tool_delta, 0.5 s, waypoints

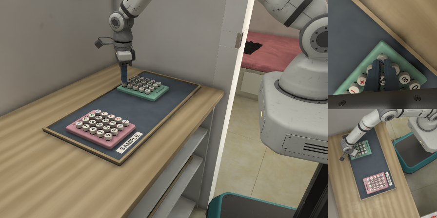R -141 421 937, 1 100 0, -29 0 96, 6. Base. Camera 482, 2 51 86, 100 -4 0

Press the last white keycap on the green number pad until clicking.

R500500518500500501502
